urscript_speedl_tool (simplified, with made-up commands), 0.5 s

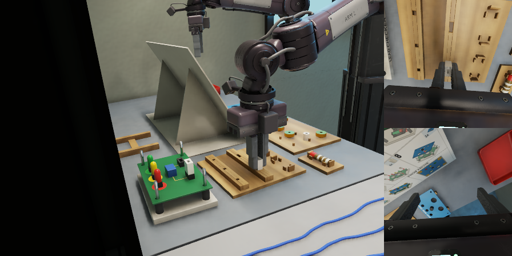R 15 110 1054, 0 100 0, 10 0 99, 110. L 111 287 528, 0 100 0, 91 0 41, 11. Base. Camera 322, -3 36 93, 100 9 0

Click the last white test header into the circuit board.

right: speedl(in_tool([0.000, 0.001, 0.000, 0.00, 0.00, 0.00]), a=5)
right: rq_move(0)
left: speedl(in_tool([0.014, -0.040, -0.096, 0.00, -0.07, 0.12]), a=5)
left: rq_move(255)
set_base([0.000, 0.000, 0.000])
